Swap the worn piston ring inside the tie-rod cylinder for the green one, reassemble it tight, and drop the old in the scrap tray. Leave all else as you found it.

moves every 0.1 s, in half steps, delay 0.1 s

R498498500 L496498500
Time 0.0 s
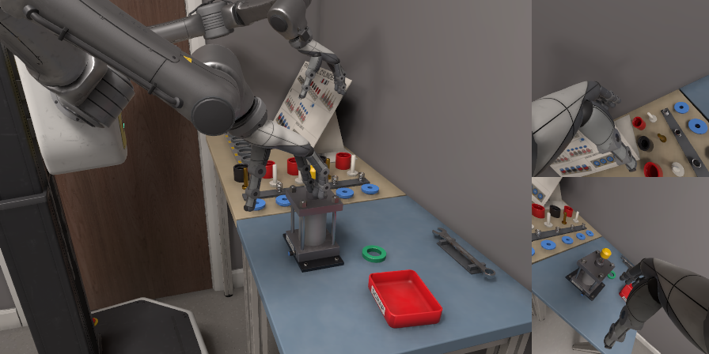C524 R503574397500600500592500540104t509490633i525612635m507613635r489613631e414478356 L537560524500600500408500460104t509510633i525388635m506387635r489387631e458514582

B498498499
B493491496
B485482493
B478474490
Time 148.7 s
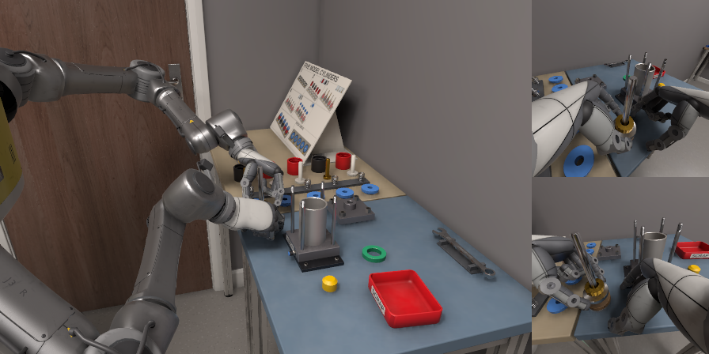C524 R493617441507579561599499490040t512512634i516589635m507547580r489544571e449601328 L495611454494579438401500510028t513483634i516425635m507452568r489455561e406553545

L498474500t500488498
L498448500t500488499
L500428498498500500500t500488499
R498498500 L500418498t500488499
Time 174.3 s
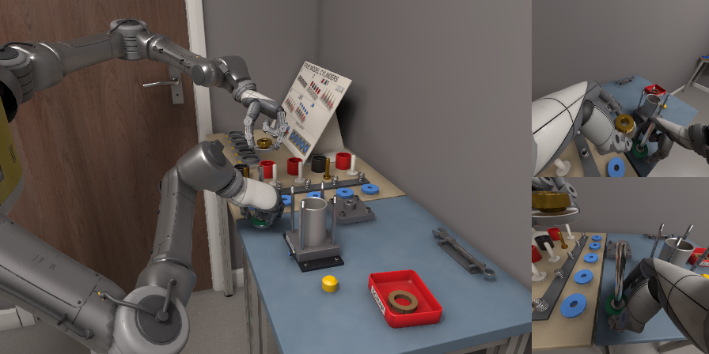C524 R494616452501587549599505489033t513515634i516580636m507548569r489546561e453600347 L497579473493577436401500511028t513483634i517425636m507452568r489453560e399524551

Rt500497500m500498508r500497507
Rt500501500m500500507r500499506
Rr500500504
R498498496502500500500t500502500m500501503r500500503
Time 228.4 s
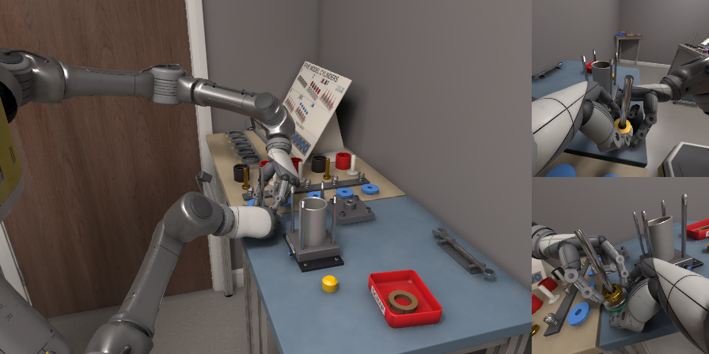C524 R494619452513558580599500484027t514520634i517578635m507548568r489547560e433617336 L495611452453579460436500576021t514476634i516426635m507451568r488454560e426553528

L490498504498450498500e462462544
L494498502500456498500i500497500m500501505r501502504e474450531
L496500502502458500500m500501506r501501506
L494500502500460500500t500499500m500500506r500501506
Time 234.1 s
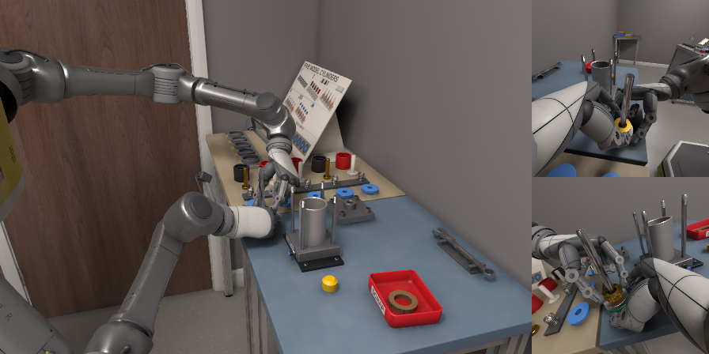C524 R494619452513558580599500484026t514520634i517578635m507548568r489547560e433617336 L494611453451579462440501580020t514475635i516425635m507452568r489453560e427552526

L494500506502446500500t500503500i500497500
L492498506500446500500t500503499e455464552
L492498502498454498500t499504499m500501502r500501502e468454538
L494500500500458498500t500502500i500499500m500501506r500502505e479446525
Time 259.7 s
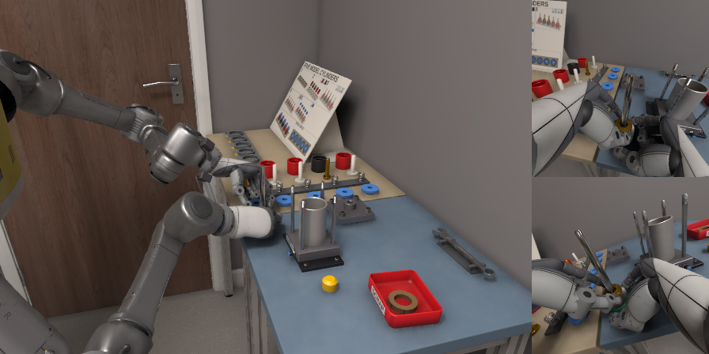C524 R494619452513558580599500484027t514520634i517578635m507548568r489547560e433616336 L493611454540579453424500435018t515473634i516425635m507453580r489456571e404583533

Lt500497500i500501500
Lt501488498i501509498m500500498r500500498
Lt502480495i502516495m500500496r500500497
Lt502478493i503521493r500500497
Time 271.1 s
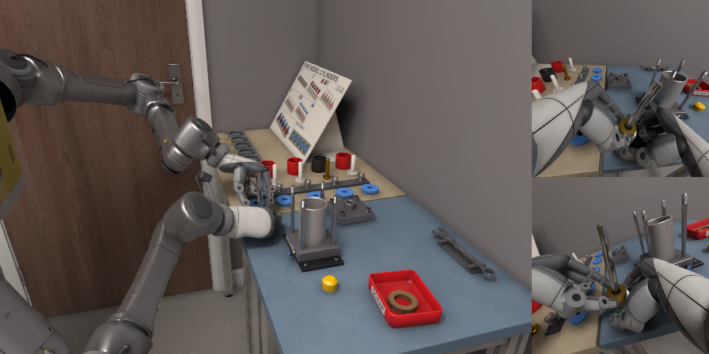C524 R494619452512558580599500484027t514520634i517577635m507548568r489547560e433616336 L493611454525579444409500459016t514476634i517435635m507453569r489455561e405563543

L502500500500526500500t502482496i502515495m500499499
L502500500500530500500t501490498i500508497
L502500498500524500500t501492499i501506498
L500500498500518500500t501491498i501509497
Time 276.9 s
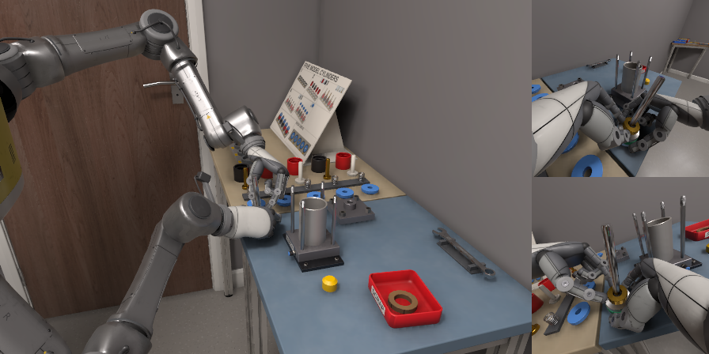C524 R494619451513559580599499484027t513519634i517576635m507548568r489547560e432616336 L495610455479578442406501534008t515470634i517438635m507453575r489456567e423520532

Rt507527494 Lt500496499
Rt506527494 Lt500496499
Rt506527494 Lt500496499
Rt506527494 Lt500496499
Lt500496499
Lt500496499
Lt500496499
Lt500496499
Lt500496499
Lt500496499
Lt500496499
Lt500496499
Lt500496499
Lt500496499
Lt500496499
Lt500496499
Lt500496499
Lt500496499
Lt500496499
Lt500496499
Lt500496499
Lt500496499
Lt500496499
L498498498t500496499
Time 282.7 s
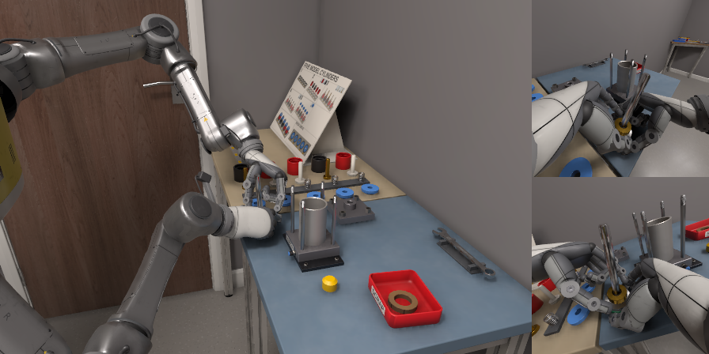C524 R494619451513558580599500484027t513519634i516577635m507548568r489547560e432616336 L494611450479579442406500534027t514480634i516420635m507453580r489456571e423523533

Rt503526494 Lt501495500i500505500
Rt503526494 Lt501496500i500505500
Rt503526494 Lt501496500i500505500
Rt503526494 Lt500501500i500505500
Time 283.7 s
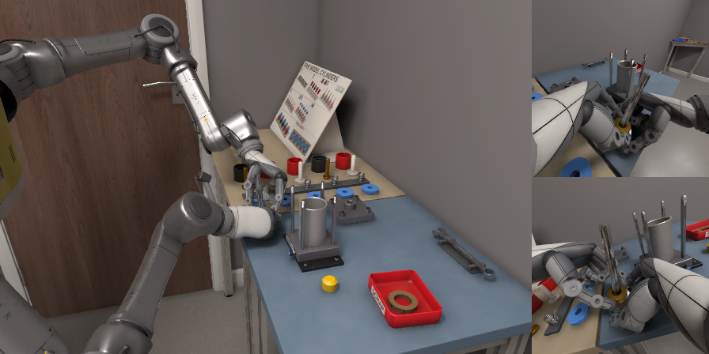C524 R494619451513558580599500484027t514520634i517577635m507548568r489547560e432616336 L494612450479579442406500534017t515474634i516428635m507452577r489456569e423523533

Rt503526494 L500500508t501486497m500500497r500500497
Rt502526494 L500502508t501486497m500500497r500500497
Rt502526494 Lt501486497m500500497r500499497
Rt503526494 Lt501486497m500500497r500499497
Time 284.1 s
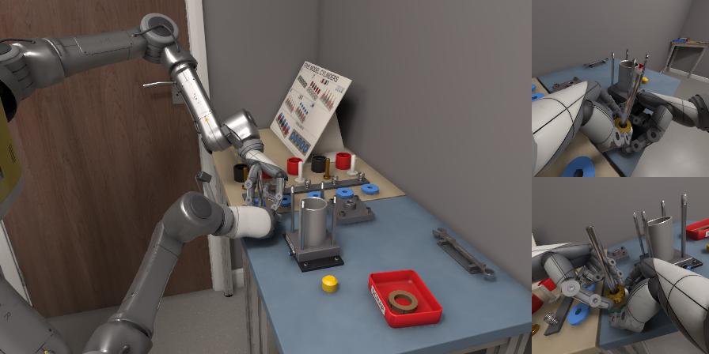C524 R494619451513559580599500484027t514520634i516577635m507548568r489547560e432616336 L494612452479579442406500534017t515474634i517429635m507452573r489456565e423522533

Rt503526494 Lt501486497m500500497r500499497
Rt502526494 Lt501486497m500500497
Rt502526494 Lt501483496i502515496m500499498r500499498
Rt502526494 L498500502t502478494i503520493r500498499
Rt502526494 L498500504t502478494
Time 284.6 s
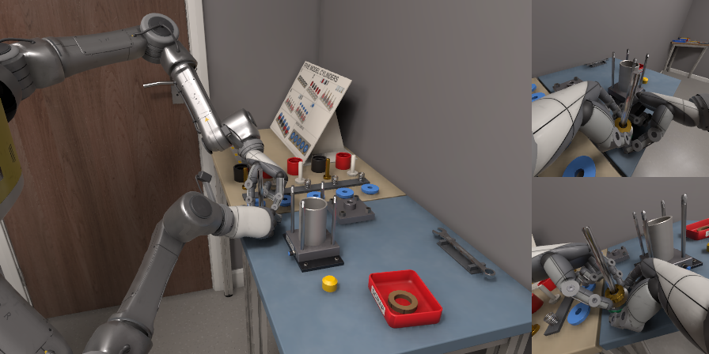C524 R494619451513559580599500484027t514520634i516578635m507548568r489547560e433616336 L494612452479579442406500534017t515474634i517429635m507452569r489455561e423522533

Rt502526494 L498500504t502477494i503521493m500500499
Rt502526494 Lt502477494
Rt502526494 Lt502477494
Rt502526494 Lt502477494
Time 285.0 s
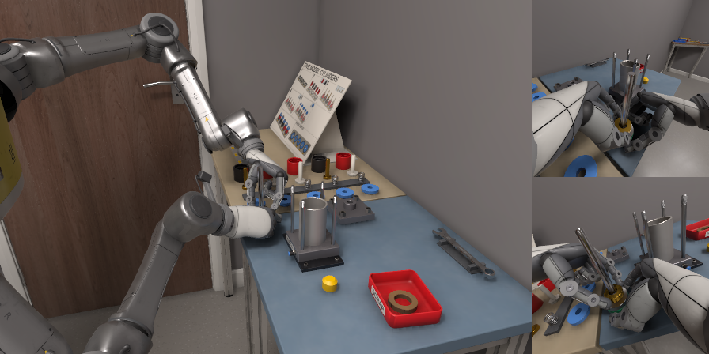C524 R494619452513559580599500484027t514520634i516577635m507548568r489547560e432616336 L494612453479579442406500534017t515474634i518429635m507452568r489453560e423522533

Rt502526494 Lt502477494
Rt502526494 L498500500500508500500t503477494
Rt502526494 L500500500500518500500t503477494
Rt502526494 L502500498502526500500t503477494
Rt502526494 L502500496502530500500t503477494
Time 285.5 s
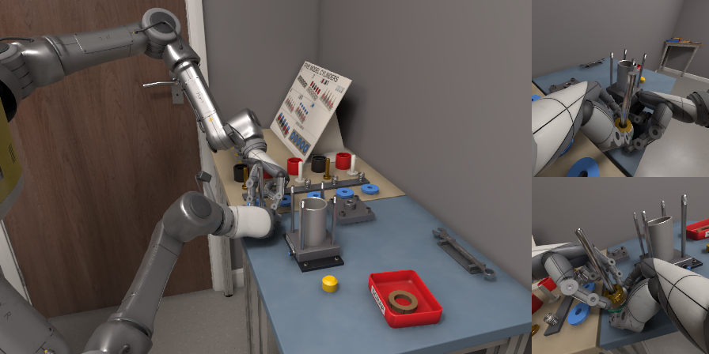C524 R494619452513559580599500484027t514520634i516577635m507548568r489547560e432616336 L494612453475579443409501542017t515474634i518429635m507452567r489453560e426519529

Rt501526494 L502500498502528500500t503477494i502520494
Rt501526494 L500500500502522500500t503476494
Rt501525494 Lt503477493
Rt501525494 Lt503477494
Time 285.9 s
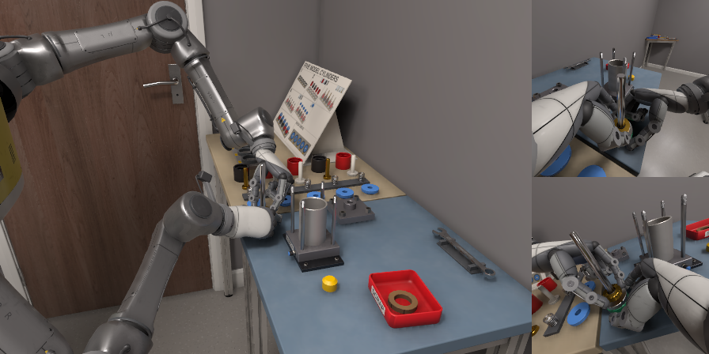C524 R494619452513559580599500484027t514520634i516578635m507548568r489547560e432616337 L494612452466579449417501556016t515473634i517430635m507452567r489453560e432515520

Rt501525494 L498500502500502500500t503477494
Rt501525494 Lt503478494
Rt501525494 Lt503478494
Rt500525494i504473492 L500500500502502500500t503478494e506506494
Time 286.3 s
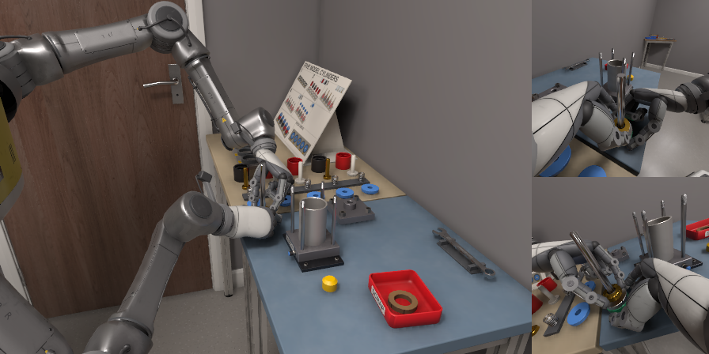C524 R494619452513559580599500484027t514520634i516578635m507548568r489547560e432616336 L494612452465579449418501557016t515473634i517430635m507452567r489453560e433515519

Rt500525494 L500500500502508500500t503478494e509510490
Rt500525494 L500500500500512500500t503478494e513514485
Rt500525494 L500500498500518500500t503478494e515518483
Rt500525494 L500500498502522500500t503478494e517522481
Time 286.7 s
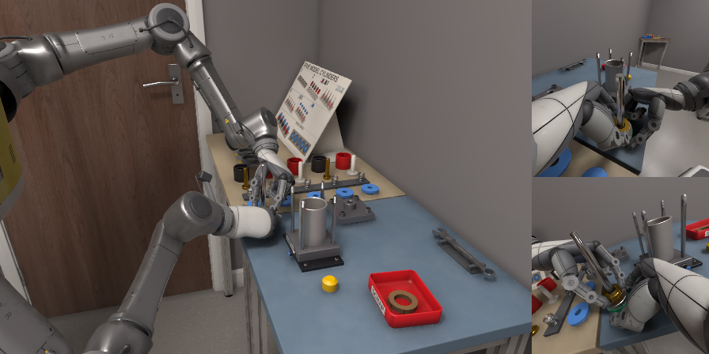C524 R494619452513559580599500483027t514520634i515578635m507548568r489547560e432617336 L494612452463579451421501561016t515473634i516430635m507452567r489453560e433516519

Rt500525494 L502500500502520500500t502478494
Rt500525494 L500500500500514500500t502478494e513520485
Rt500525494 Lt502478493
Rt500525494 L500500502502504500500t502478493
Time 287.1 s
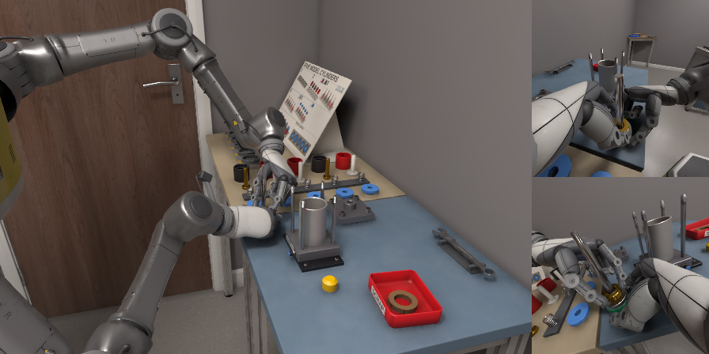C524 R494619451513559580599500483027t514520634i515578635m507548568r489547560e432616337 L494612452457579455428501570016t515473634i516430635m507452567r489453560e435519516

Rt499525494 Lt502478493
Rt499524494 L500500500t502478494
Rt499524494 L498498498500500500500t502478494
Rt499525494 Lt502478494
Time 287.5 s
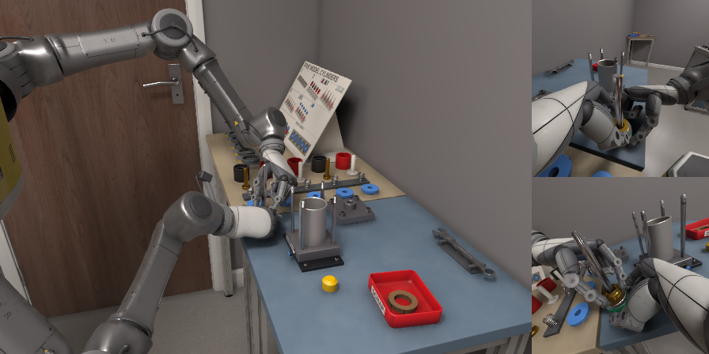C524 R494619451513559580599500483027t514520634i515578635m507548568r489547560e432616337 L494612452457579456429500570016t515473634i516430635m507452567r489453560e436519516

Rt499525494 Lt502478494
Rt499525494 Lt502478494
Rt498525494 L498498498500500500500t502478494
Rt498525494 Lt502478494
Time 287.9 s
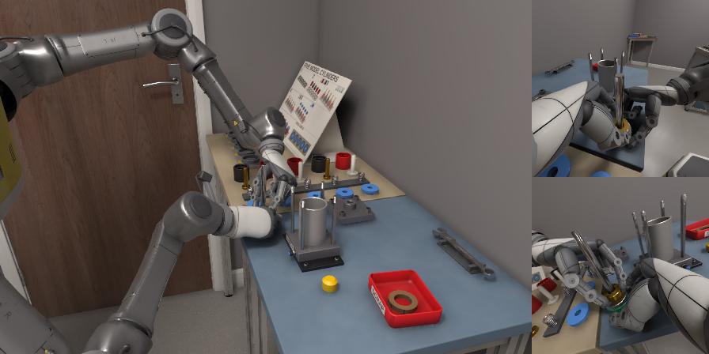C524 R494619451514559580599500483027t514520634i515578635m507548568r489547560e432616337 L494611452457579455428501570015t515473634i516430635m507452567r489453560e435519516

Rt498525494 Lt502478494
Rt498525494 Lt502478494
Rt498525494 Lt502479494i503518494
Rt498524494 Lt501490498i502509498
Rt497524494 Lt500501500i500500501
Rt497525494 Li500499500
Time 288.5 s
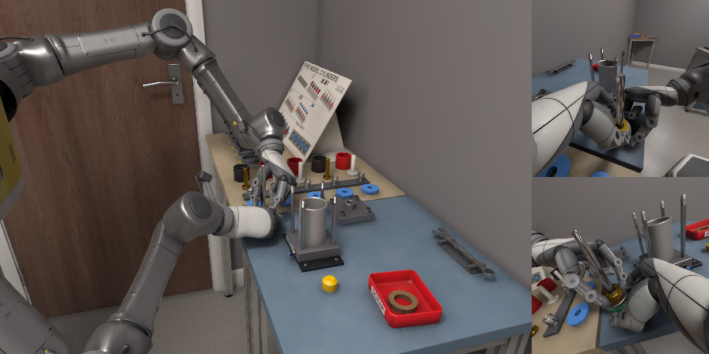C524 R494619451514559580599500483027t514520634i515578635m507548568r489547560e432616336 L494611452458579455428501569016t515473634i517430635m507452567r489453560e435519517

Rt497524494
Rt497524494 Lt500500499i500499499
Rt497524494 Li500498500
Rt497524494 Lt500504499i500494500m500500501r500501501
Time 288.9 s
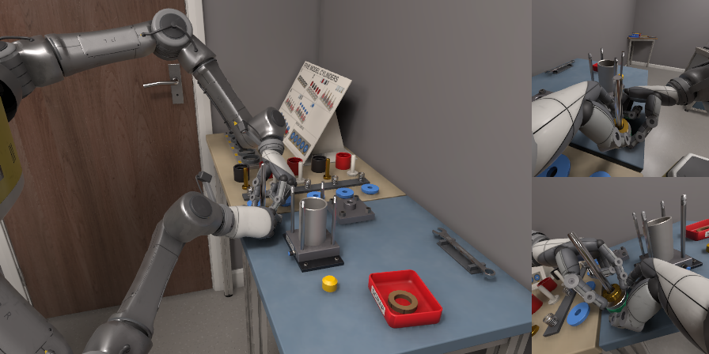C524 R494619451513559580599500484027t514520634i515578635m507548568r489547560e432616336 L494612452457579455428501570019t514476634i516429635m507452567r489453560e435519517

Rt497524494 Lt499507500i500491501m500501506r500502505
Rt496525494i505472492 Lt499509500i500490500m499500507r500501506
Rt496525494 Lt499505500m499500507r500501506
Rt496525494 Lt500501500i500496500m499500506r500501506
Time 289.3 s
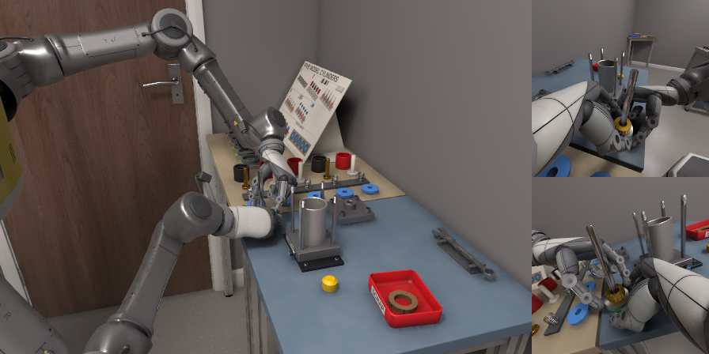C524 R494619451513558580599500484027t514520634i516578635m507548568r489547560e432616336 L494611452457579455428501570031t513483634i516419635m507452573r489455566e435519516

Rt496525494i503473492 Lm500501505
Rt496525494 Lm500501504r500501503
Rt496525494 Lt500499500i500498500
Rt496525494 Li500498500
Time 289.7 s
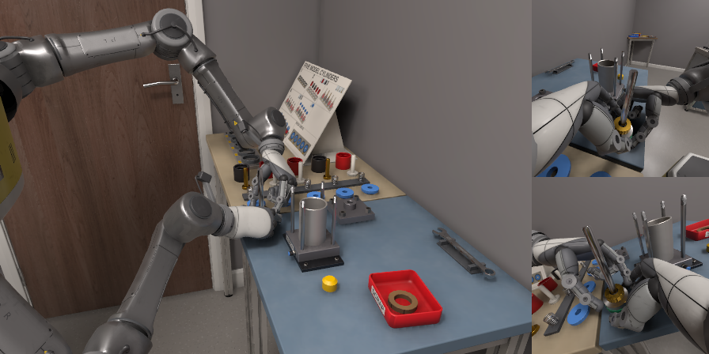C524 R494619451513558580599500484027t514520634i516578635m507548568r489547560e432616336 L494612452457579455428501570031t513483634i516418635m507453579r489456571e435519517

Rt496525494 Li499497500
Rt496525494
Rt497518496i503481495
Rt499505499i501494499
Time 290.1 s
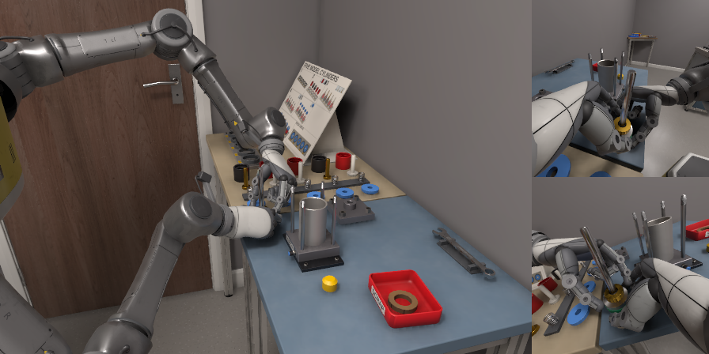C524 R494619451513558580599500484027t514520634i516578635m507548568r489547560e432616336 L494612452457579455428501570031t513482634i516417635m506453580r489456571e435519517

Rt500499500i500501500 Li500497500
hold
Rt500499500
Rt500499500i500499500
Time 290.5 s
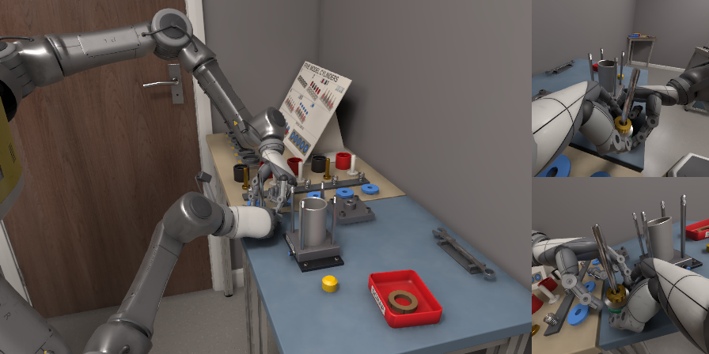C524 R494619451513558580599500484030t513518634i516580636m507548568r489547560e432616336 L494611452457579455428501570031t513482634i516416635m506453580r489456571e435519517

Rt499497500i500502500
Rt499493500i500508500m500499504r500498503
Rt499493500i501512500m500498507r500497507
Rt499493500i501511499m500498508r500497507
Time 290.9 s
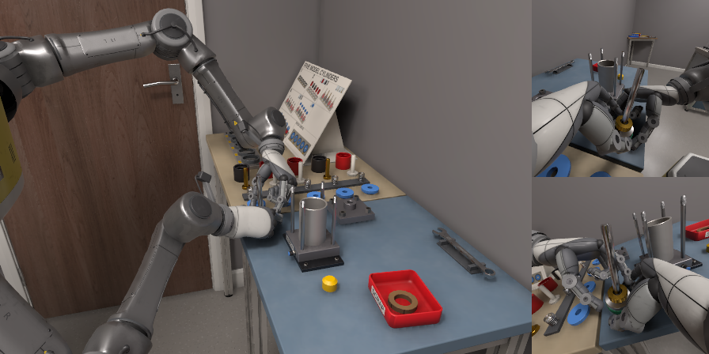C524 R494619451513558580599500484035t513515634i516585636m507548569r489546562e432616336 L494611452457579455428501570032t513482634i516415635m506453580r489456571e435519517

Rt499495500i501507499m500500507r500499506
Rt499496500m499501506r500500505 Li500501500
R498496496i499498500m499500503 L502496504
R495486482i499496500m499501503r500500502 L515492519502502500500i500502500e506514496
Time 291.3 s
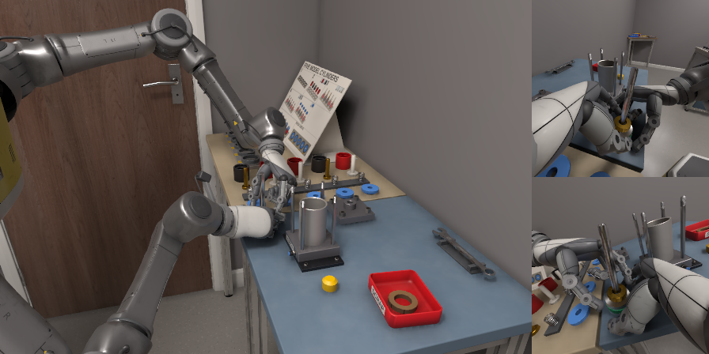C524 R494619451513558580599500484044t512510634i517594635m507547578r489544570e432616336 L494611452457579455428501570032t513482634i516415635m506453580r489456571e435519516

R494472468506500498500t500500501i499496501m500500502 L526488531502498500500t499503500i500498500e500520504
R496456464516496497500t500503500m500500501 L518486535500484500500t499507500i500494500e483512527
R497446470526494497500 L504484532500472500500t498510500i500491500e464504550
R497444476532494496500 L493482526500466500500t498511500i500489500
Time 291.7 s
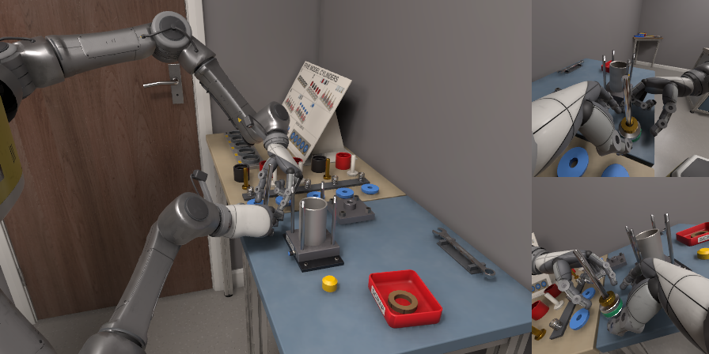C524 R493612445512552585599499486042t512510634i516590636m506547580r489544571e431616330 L498609458461579453423500564038t513486634i516412635m506453580r489456571e434521519

R497448478532494496500 L487484521500464500500t498511500i500489500
R501448478532494496500 L487486517500464500500t498511500i500489500
R501450480532494496500 L487488517500466498500t498511500i500489500
R499462486526496497500e482506491 L487488517500466498500t498511499i500489499
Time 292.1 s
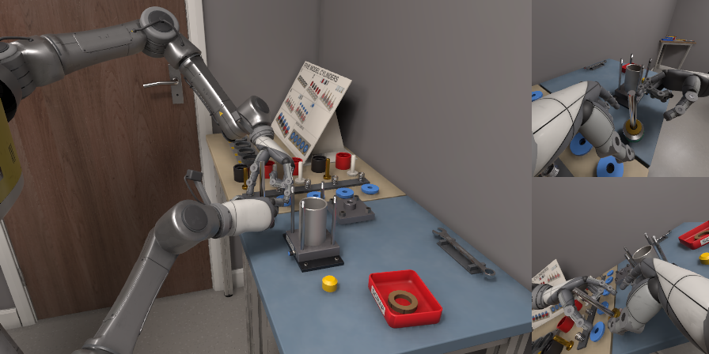C524 R493600441509531595600500490040t512512634i516590636m506547580r489544571e426617324 L497606463474579444409500542059t510500634i516397636m506453580r489456571e424518531

R500474490518498499500e490504495 L485488517500466500500t499508499
R500488494508498500500e494504500 L485486517500466500500
Re498502502 L487486517500466500500
R498498500 L487488515500466500500
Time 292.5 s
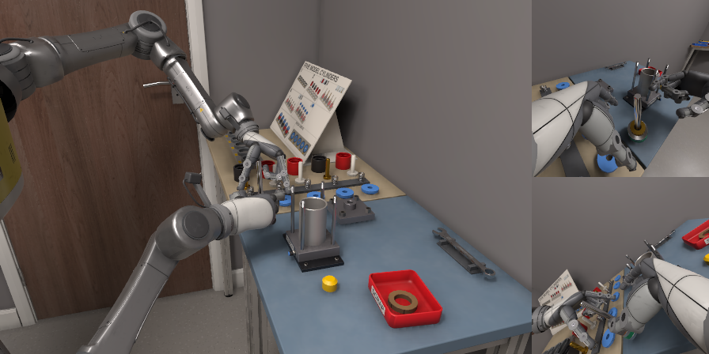C524 R493595439508521598600500492040t512512634i516590636m506547580r489544571e423618322 L495604466489579440401500517073t509510633i516389634m506453580r489456571e412521541

L487488513500468500500
L489490511500476498500i500499500
L492492506500484498500
L496496502500492500500
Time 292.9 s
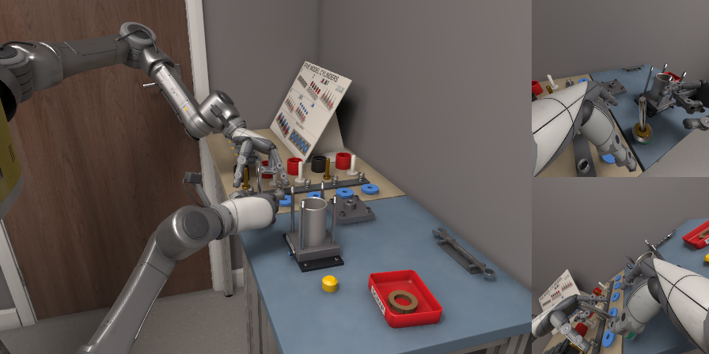C524 R493595440508521598600500492040t512512634i516590636m506547580r489544571e423618322 L493602469502579439400500496073t509510633i516389634m506453580r489456571e403528549

hold
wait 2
Rt500499500i501501500m500500501
Rt499494501i503507501m500502514
Rt498486501i506513501m499513536
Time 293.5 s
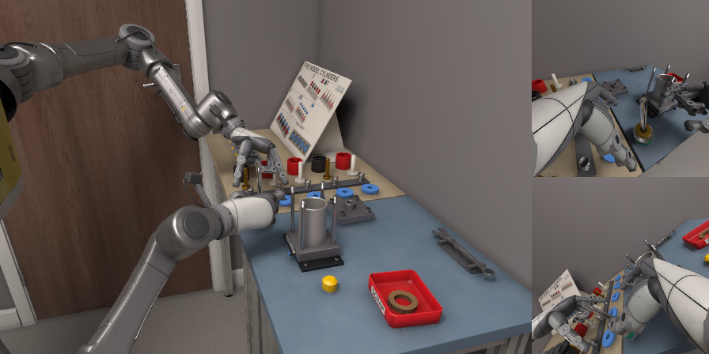C524 R493595440508521598600500492041t512512634i516590636m506547580r489544571e423618322 L493602470504579439400500494073t509510633i516389635m506453580r489456571e401529550

Rt497482499i507516500m499545550 L498498498
Rt498484498i507515498m501561540
Ri504510498m502546519
Rm501527503
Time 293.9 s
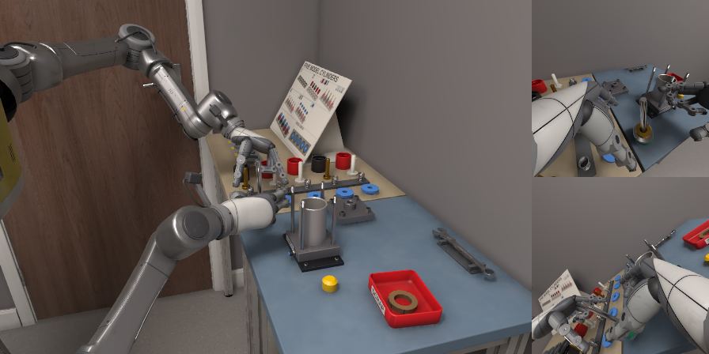C524 R493595440508521598600500492085t509494634i523607636m505584632r489544571e423618322 L493602470504579439400500494073t509510633i516389635m506453580r489456571e401529550

Rm501519499
Rm501520498
Rm502520497
Rm502519496
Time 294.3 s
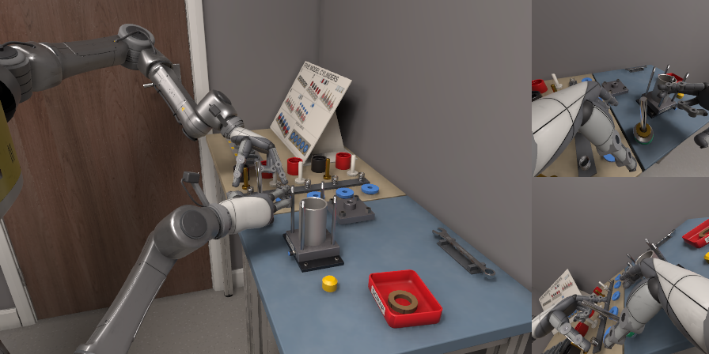C524 R492595440508521598600500492102t509490633i525613635m506604637r489544571e422619323 L493602470504579439400500494073t509510633i516389635m506453580r489456571e401529550

Rm502519495
R508492498504500498500t501507501i500494501m501505497
R510482505512498497500t502510501i500490501m501498498
R513472517516496497500t502512501i500488500m501495498
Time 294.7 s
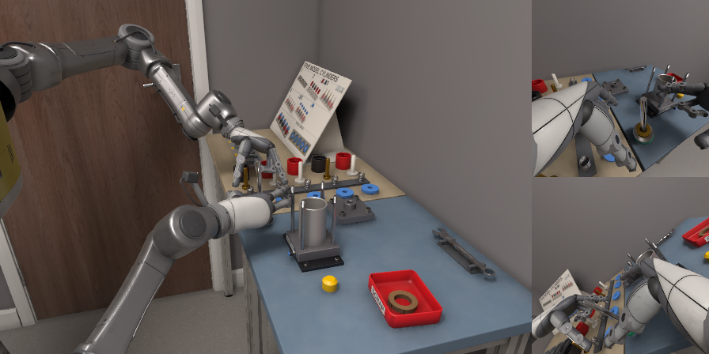C524 R492594441508519598600501491102t509491633i525611635m505606637r489544571e421620324 L493602470504579439400500494073t509510633i516389635m506453580r489456571e401529550

R512468531518494495500t502511500i500489500m502495499
R512474537514494495500t502511500i500490500m502496499
R512484547508490496500t502511500i500490500m503496499
R506496534t502511500i500489500m501492500
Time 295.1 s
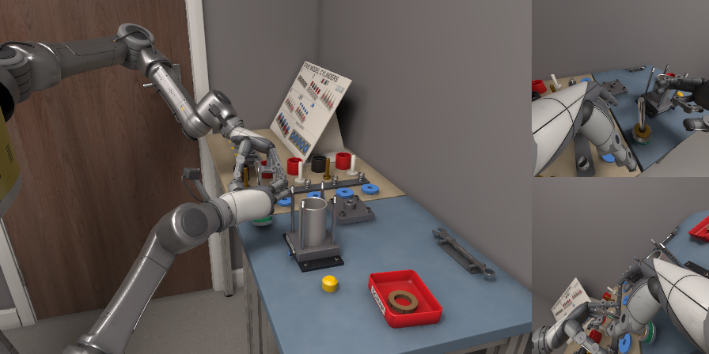C524 R493589445509508599600501491073t511506634i525596636m506594636r489544571e419623333 L493601469504579439400500494073t509510633i516389635m506453580r489456571e402529549

R497498512t502511500i500489500m500489500e512496503
Rt500499500i501500500m500497500e508496496
Rt500506499i500497499m500497499r500500499 L496496496
Rt500499500i500498500m500498500r500500501
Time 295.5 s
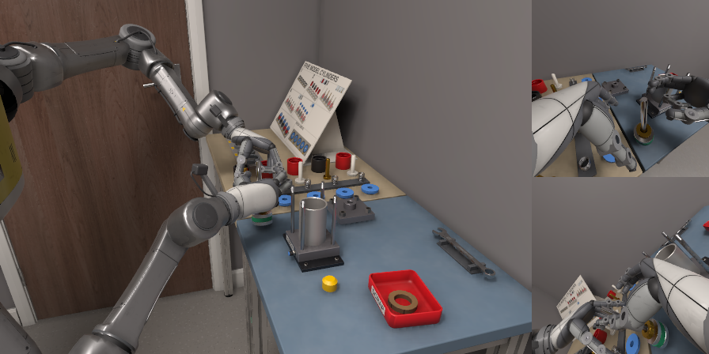C524 R494588450505507600600500495051t513517634i525584636m507585636r489544571e422622335 L493602470504579439400500494073t509510633i516389635m506453580r489456571e401529550

Rt501504500i500495500m500495500
Ri500499500m500499500r500500501
Rt501513499i500495500m500495499r500500498
Rt502522496i499490498m500491497r500500497
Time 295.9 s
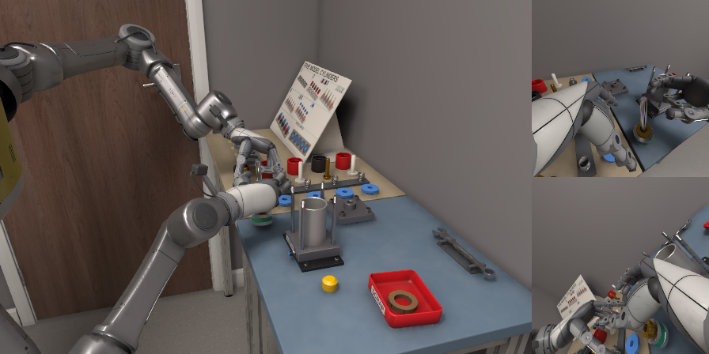C524 R494589450505507600600500495047t513519634i525582635m507582635r489544572e422622335 L493602470503579439400500494073t509510633i516389635m506453580r489456571e401529550

R498498502496500498500t500500501i500497500m500497500r500499500
R497498512490500497500t499496501i500498500m500498501r500500501
R495496524482502497500t499496501
R494496532476502495500t500508499i500496500m500497500r500501498
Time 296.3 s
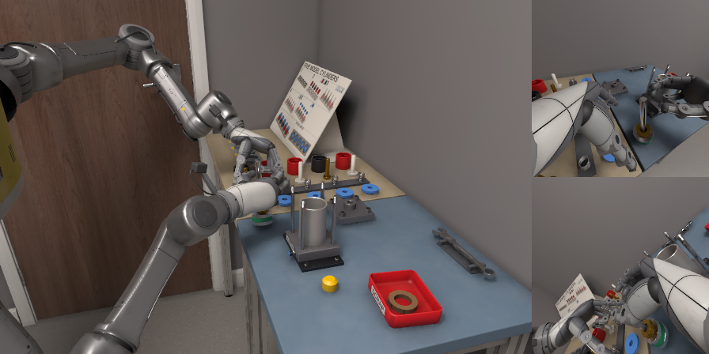C524 R494589452505510599600499495035t515527634i525577635m507578635r489543571e424621335 L493602470504579439400500494073t509510633i516389635m506453580r489456571e401529550

R492496532474500495500t500499500i500501500m500501500r500500501e555468513
R493496526478500495500i500501500m500500501r500500501e551468511
R495498516484500497500m500501501
R496498506
